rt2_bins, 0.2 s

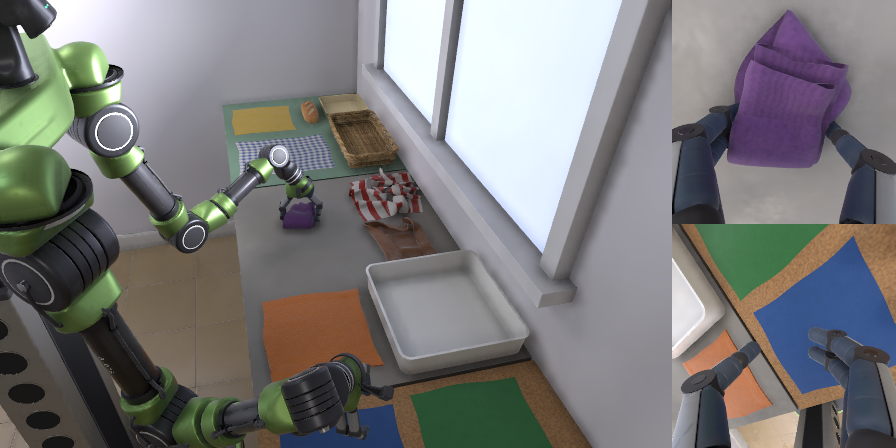R 506 -332 153, 32 12 -94, -47 -84 -27, 53, tips 0 -35 145, 12 35 146, -12 34 146. L 533 465 19, 0 0 -100, 97 -23 0, 82, tips 0 50 145, 12 -47 146, -12 -51 147. Base. Camera 338 -842 975, 19 78 -60, 97 -24 -1

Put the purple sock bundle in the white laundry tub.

0 128 128 128 128 128 128 148 128 128 128 128 128 128 128 128 128 128 128 128 128 128 128 108 128 126 128 128 130 128 128 130 128 128 128 128
